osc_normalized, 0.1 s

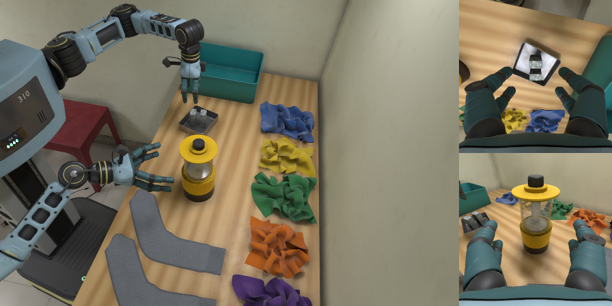R 468 93 165, 68 69 -26, 71 -70 0, 112, tips 19 -66 131, 19 66 131, -19 66 131, -19 -66 131. L 391 433 162, 1 0 -100, -35 94 0, 69, tips 19 43 131, 19 -43 131, -19 -42 131, -19 42 131. Base. Camera 796 -346 847, -19 63 -75, 92 38 8

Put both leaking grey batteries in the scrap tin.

[0.000, 0.000, 0.000, 0.000, 0.000, 0.000, -1.00, 0.000, 0.000, 0.000, 0.000, 0.000, 0.000, 0.000, 0.000, 0.000, 0.000, 0.000, 0.000, -0.002, -0.002, 0.008, 0.000, 0.000, 0.000, -0.24, 0.000, 0.000, 0.000, 0.000, 0.000, 0.000, 0.000, 0.000, 0.000, 0.000, 0.000, 0.000, 0.000, 0.000, 0.000]
